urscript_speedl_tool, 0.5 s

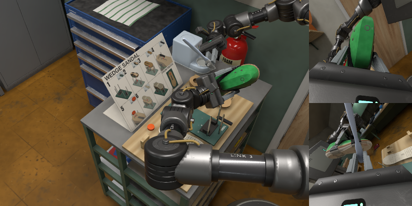R 224 756 903, -23 6 -97, -72 67 21, 17. L 267 698 730, 86 1 51, 36 70 -61, 72. Base. Camera 1096, 0 74 67, 100 0 0

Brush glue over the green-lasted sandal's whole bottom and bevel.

speedl(in_tool([0.007, 0.015, 0.026, 0.17, 0.04, -0.12]), a=5) # right
rq_move(255) # right
speedl(in_tool([0.002, 0.000, 0.000, -0.02, 0.05, 0.00]), a=5) # left
rq_move(109) # left
set_base([0.000, 0.000, 0.000])
